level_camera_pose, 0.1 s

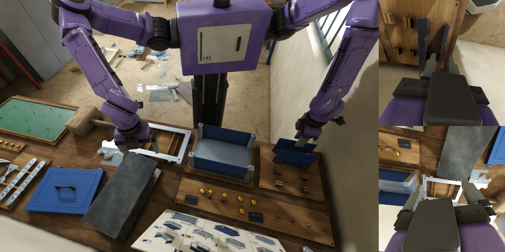R -188 523 316, 0 100 0, -100 0 -8, 94. L 436 649 421, 0 100 -1, 27 1 96, 30. Base. Camera 765, -3 78 62, 100 4 0
R453631329500600500400500492094 L609662355500600499527501596030 B500500500

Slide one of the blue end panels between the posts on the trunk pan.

L609667355500600498527502596030
